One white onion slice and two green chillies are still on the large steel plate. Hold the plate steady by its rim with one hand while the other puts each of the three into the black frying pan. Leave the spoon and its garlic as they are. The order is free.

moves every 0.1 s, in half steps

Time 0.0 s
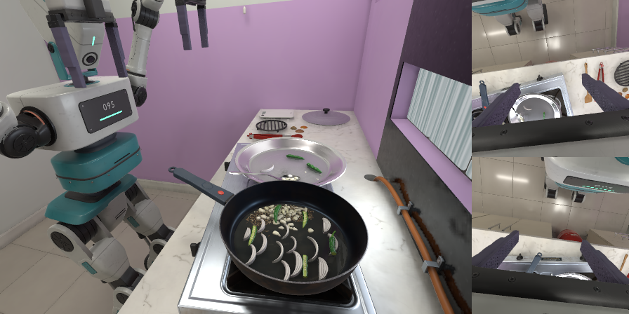C528 R415522402500600500529500596128e365482354 L465509472500600500528500596128e414478514

R500500500500500500497 L500500500500500500496
R505504502501502497500 L506506495497494499500
R514512506503506494491e504506491 L518516486495486498488e514506509
R523522510506512490500e509512482 L534526478491474496500e526514516
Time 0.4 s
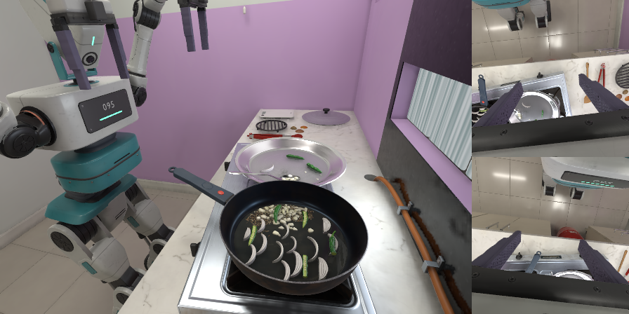C528 R417523403503600501531498595119e365483353 L466511470501600498523502597116e415478514

R534530514509518486492e512516476 L546536467487464493492e532516517
R540536517510522481500e517522471 L554542461486458491500e533518517
R546540519511522478492e520526469 L556544460484456490492e533520517
R549540520511524478500e523528470 L558544459484456490500e533522517
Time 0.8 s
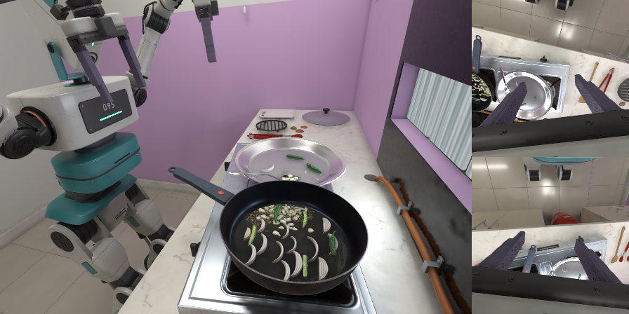C528 R425531406516598507544487589103e369487347 L478520462509599490493511599100e422482518

R549540522511524478492e521524476 L558544461484456490491e533522512
R549540520511524478500e509516482 L558544461484456490500e532522510
R546540519513524477493e499508489 L558544461484456490492e533524508
R548540518513524477500e495502496 L557544462484456490500e533526503
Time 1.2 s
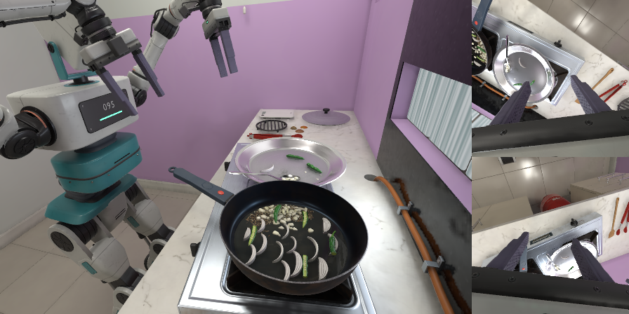C528 R436540411534593511556471577088e371491343 L491530453521596483462524589083e430488519

R548540518512524480492 L557544462484456490492e530522498
R548538518511524478500e509500504 L558542461480456492500e525518492
R548538518511524478492e519506502 L556544460476458497493e530524493
R548540518513524477500e519500510 L555546458471462501500e534530496
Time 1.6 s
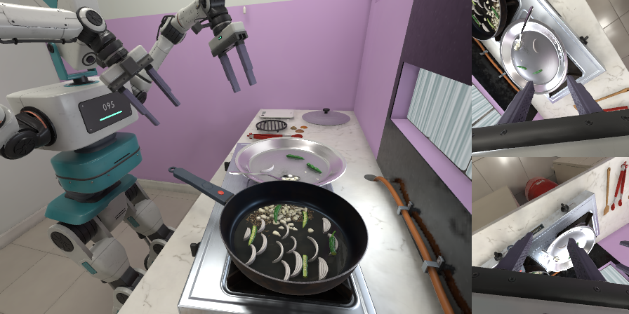C528 R448550416553584510564453561072e373491344 L505541443532592476434539564068e437493518

R549540517513526477493 L557544457468464503492
R547538516511526478500 L555542458466464504500
R546536515511524478492 L553542459467466506493
R546538515511524478500 L555544458467466506500
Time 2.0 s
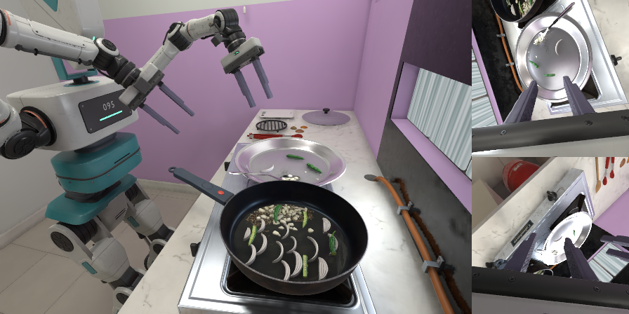C528 R459559419567574506565437543057e377487351 L517550434536586464419548533053e444499516

R546538515511524478492 L557546457466464504493
R546538515513526477500 L555544458468464503500
R547538512513526477494 L555542458468466503493e526534484
R546538510511524478500 L555544458467466506500e527538484
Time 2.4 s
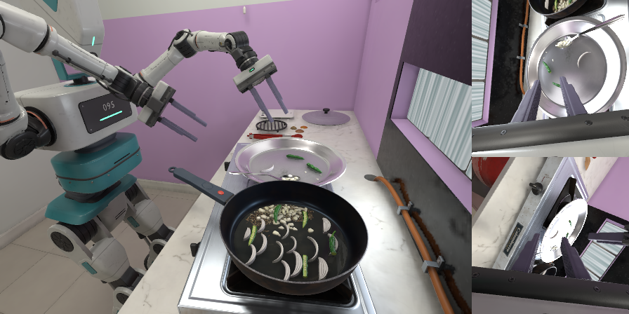C528 R468567422578563499561425528043e387485365 L528559426544578455413550502039e449506512

R546538510511524478495 L554544456465466507496e526534475
R545538508513524477500 L550542458465470511500e526538471
R544540507513526477495 L547540460464476518496
R544540507513526477500 L545540461465478523500
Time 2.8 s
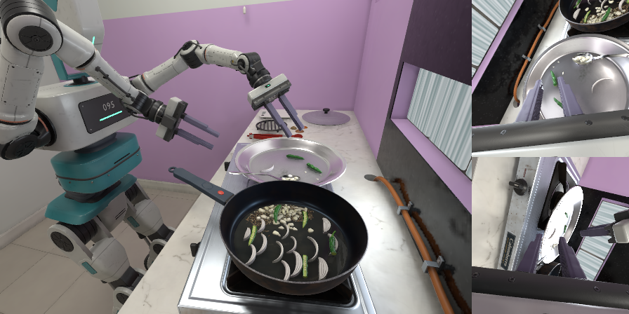C528 R479577424587548487549413507034e402491379 L541570415547569445412533467031e455516506

R544540507513524477496 L543540462465480523497
R539536505512522480500 L541538461464480521500
R531532504510518484500e549558533 L540536464467480519500
R524524503507514487500e541556515 L532528470474484516500
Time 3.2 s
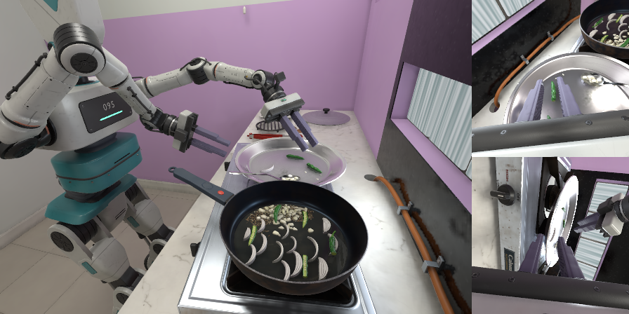C528 R487584425590538477538408494030e414503390 L548577408545562436414510450028e461530499

R516518501504510491500e530546505 L523518479481490512500
R507510501502506495500e517528502 L512510489489494506500
R503502501501502497500 L504504495
hold
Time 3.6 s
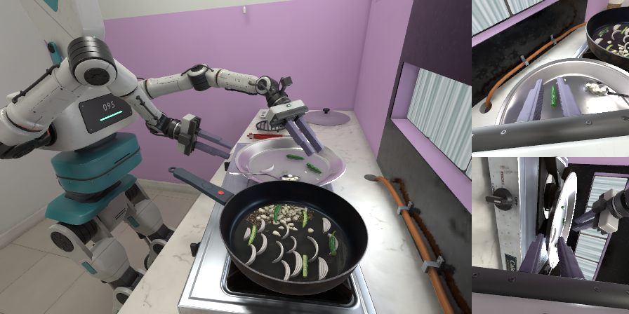C528 R489586425590534473533406490030e418510391 L552580405545559433417500445028e462536495

L500500500500500500500
hold
R500500500500500500497
R512502496498500496500e508512494
R529508492498500492500e519532488
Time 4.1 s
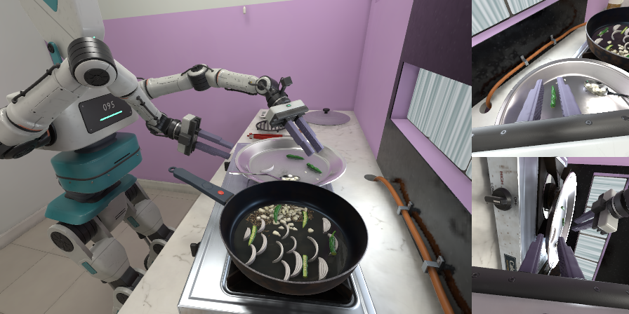C528 R490586425591533473532406491030e419511390 L552580405545559433417500445028e462536495

R540512490497500490500e520538492
R538510491497500490500
R527506495498500492500
hold
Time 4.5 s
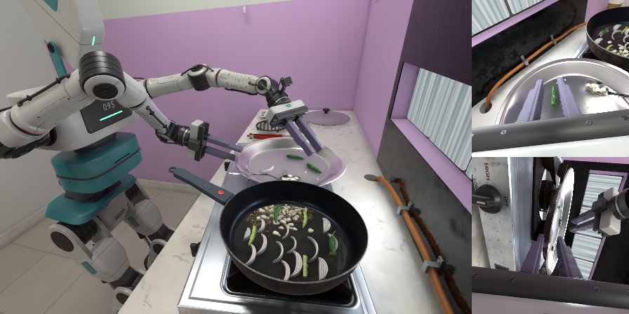C528 R497588423592527472526404492027e422518390 L552580405545559433417500445028e462536495

hold
R498500501500500500474
hold
R500500500
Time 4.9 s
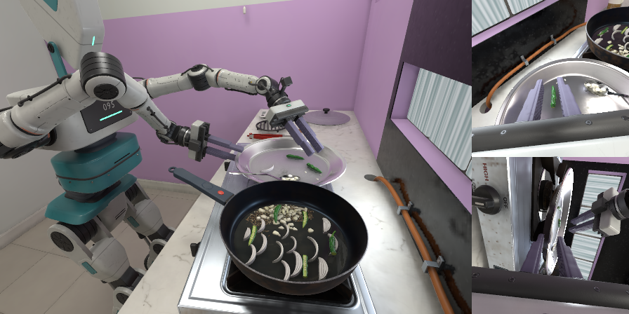C528 R498588423593526472525403493027e422518390 L552580405545559433417500445028e462536495

hold
hold
hold
hold
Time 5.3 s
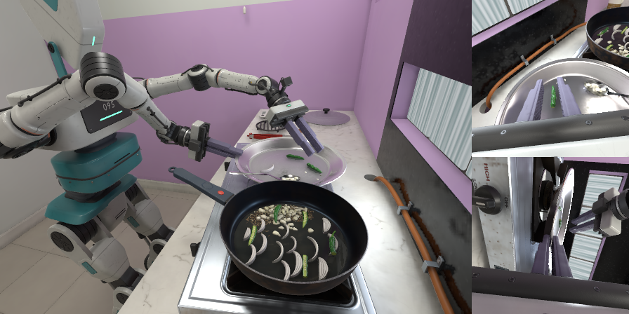C528 R498589423592527472526404492006e422518390 L552580405545559433417500445028e462536495

hold
hold
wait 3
L499520498500502500497
L498538496
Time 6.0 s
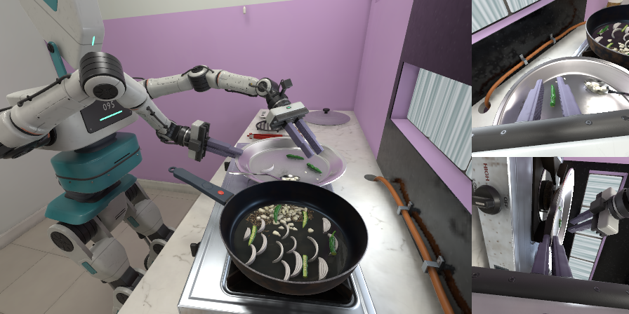C528 R498588423592527472526404492006e422518390 L552583405544559432416500445027e462537495

L498542496500502500500
L500534500
L500530500
L500524500
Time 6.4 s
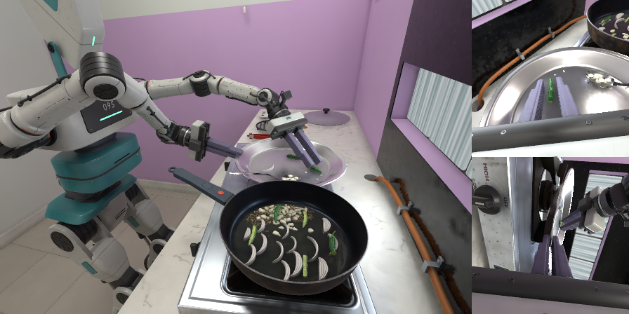C528 R498588423592527472526404492006e422518390 L552591404544559432416500446025e462542495

L500514500
L500504500
hold
L500500500500500500497
hold
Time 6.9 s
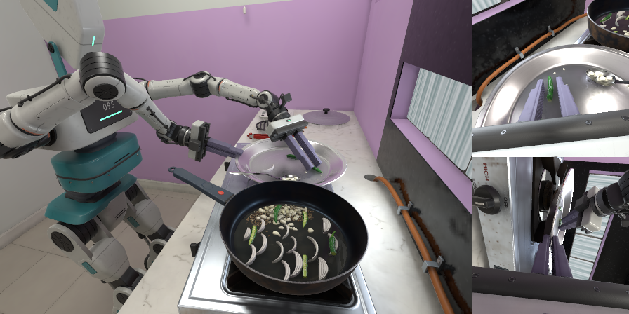C528 R498588423592527472526404492006e422518390 L552592404544559432416500446025e462543495

hold
hold
hold
L498500501500500500497
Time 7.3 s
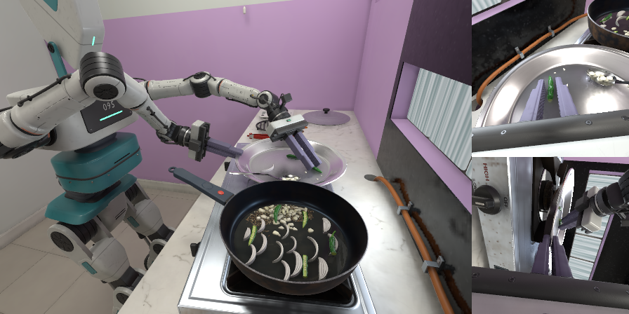C528 R498588423592527472526404492006e422518390 L552592404544559432416500446022e462543495

hold
L500500500500500500497
hold
L500500500500500500497
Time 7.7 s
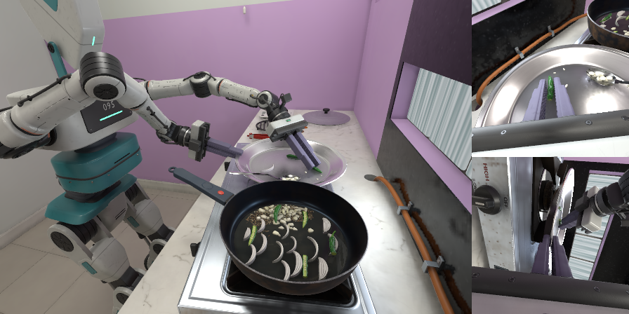C528 R498588423592527472526404492006e422518390 L552592404544559432416500446016e462543495

L500500500
L500500500500500500497
hold
hold
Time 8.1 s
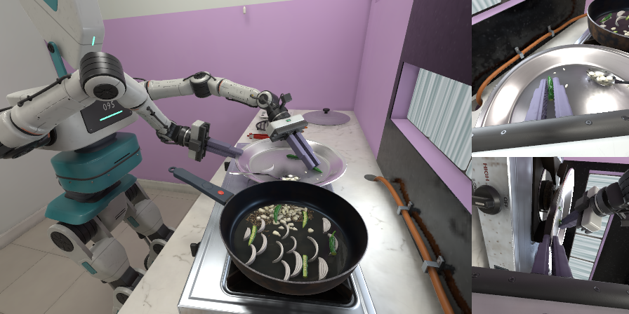C528 R498588423592527472526404492006e422518390 L552592404544559432416500446012e462543495

hold
hold
L497482499
L495462496
R500496500 L491446491
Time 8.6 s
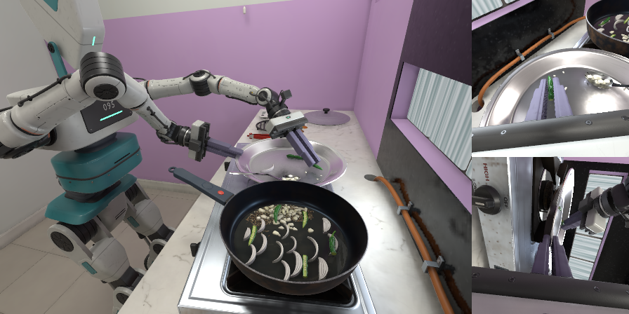C528 R498588423592527472526404492006e422518390 L551588404544558432416500446012e462541495

L481442485501500502500
L473442478501498502500
L467446472503496501500
L469460475503496501500
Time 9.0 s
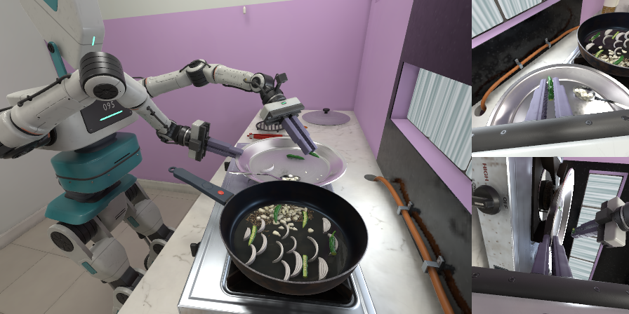C528 R498588423592527472526404492006e422518390 L547577400544559433417500445012e460531495

L477474482501498502500
L488488490
hold
hold
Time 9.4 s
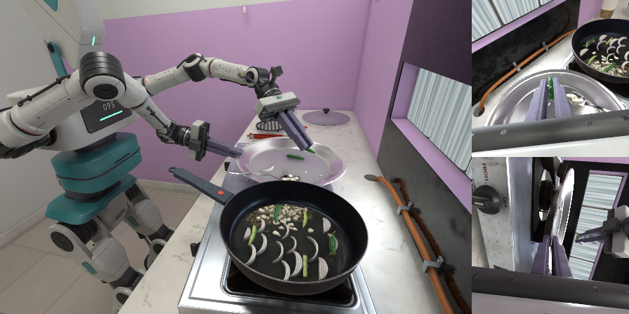C528 R498588423592527472526404492006e422518390 L543572397545560434417500444012e459527494

hold
hold
L500500500e503510505
Le506520508
Le509526509
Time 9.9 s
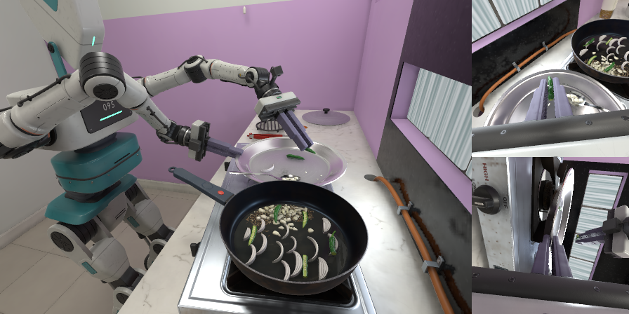C528 R498588423592527472526404492006e422518390 L543572397545560434417500444012e460529495

Le509528509
Le509528504
Le508530503
Le506532503
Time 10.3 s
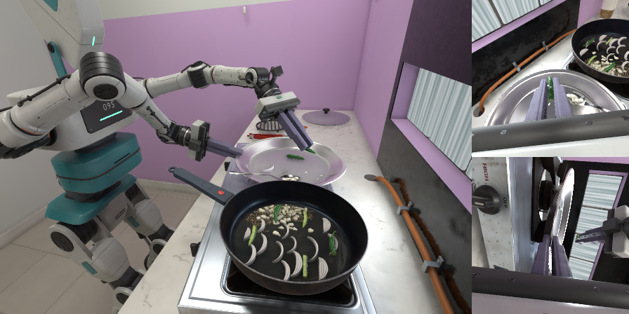C528 R498588423592527472526404492006e422518390 L543572397545560434417499444012e461535496

Le505532504
Le504532500
L495500494e502530499
L481500476e503518487
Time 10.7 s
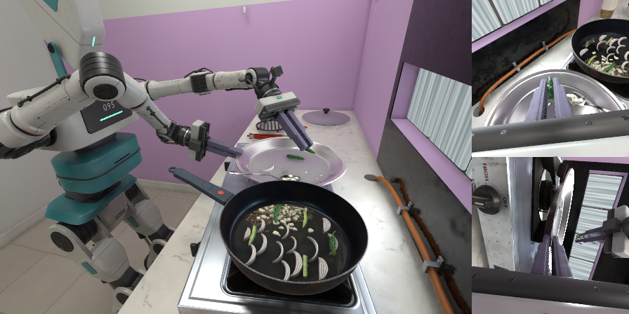C528 R498588423592527472526404492006e422518390 L542572396545560434417500444012e462542496

L467500454e498504479
L452500433
L441500420
L438500415
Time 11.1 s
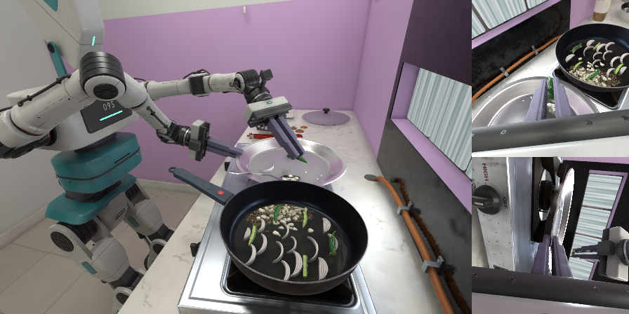C528 R498588423592527472526404492006e422518390 L533572383545560434417499444012e461542489

L438502415
L438500415
L438500415
L436500416499502498500
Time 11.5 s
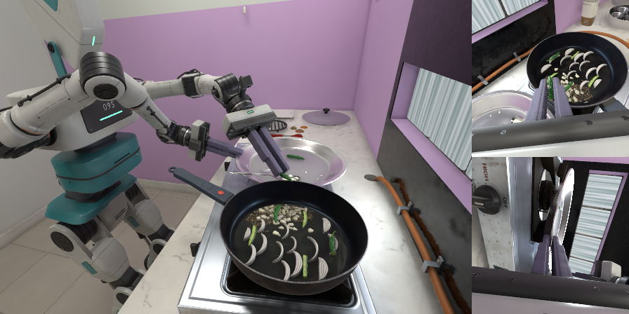C528 R498588423592527472526404492006e422518390 L519572364545560434417499444012e457540476

L443510419
L457530430
L474548446500500500500
L492556468
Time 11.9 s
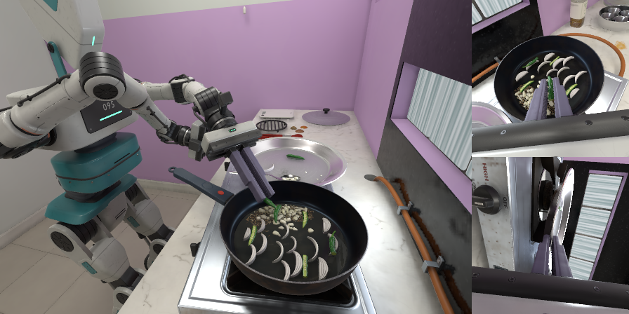C528 R498588423592527472526404492006e422518390 L510577349544560433417500444012e450542462

L503552485
L507542492
L504530495500500500509
L501514497
